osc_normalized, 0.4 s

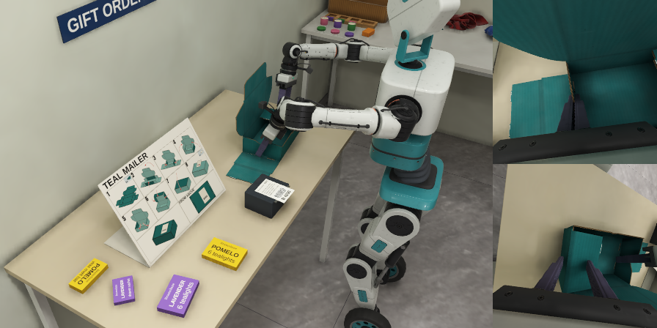R 533 -73 84, 0 33 -95, 0 95 33, 57. L 541 145 21, 40 0 -92, -1 -100 0, 3. Base. Camera -17 1540 1135, 32 -72 -62, -91 -41 0

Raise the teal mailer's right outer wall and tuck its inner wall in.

[0.002, -0.001, -0.147, -0.399, -0.004, 0.002, 0.35, 0.000, 0.000, 0.000, 0.000, 0.000, 0.000, 1.00, 0.000, 0.000, 0.000]
